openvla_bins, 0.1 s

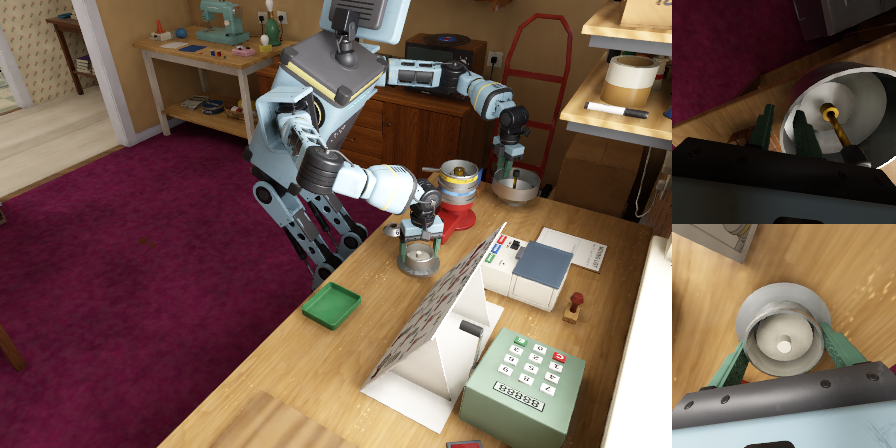R 243 92 1397, 3 81 58, -98 13 -13, 87. L 597 -184 1705, 3 81 58, 35 54 -77, 26. Base. Camera 1687, -3 -81 -58

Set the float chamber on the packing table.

128 128 128 128 128 128 237 128 128 128 128 128 128 60 128 128 128
